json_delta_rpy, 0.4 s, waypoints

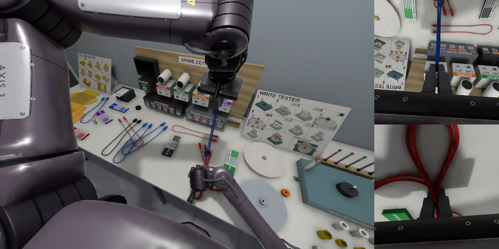R 391 59 19, 45 -1 -89, 3 100 0, 6. L 521 81 375, 44 0 -90, 0 100 0, 3. Base. Head 24 46. Camera 129 33 653, 63 28 -72, 41 -91 0

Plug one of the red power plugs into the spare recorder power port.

{"right": {"position": {"x": -8.7, "y": 0.3, "z": 0.0}, "rotation": {"roll": -0.1, "pitch": 0.3, "yaw": -2.5}, "grip": 0.05}, "left": {"position": {"x": 0.0, "y": 0.1, "z": 0.2}, "rotation": {"roll": 0.1, "pitch": -0.1, "yaw": 0.0}, "grip": 0.00}, "base": {"forward": -0.2, "left": 0.9, "turn_left": 0.0}}
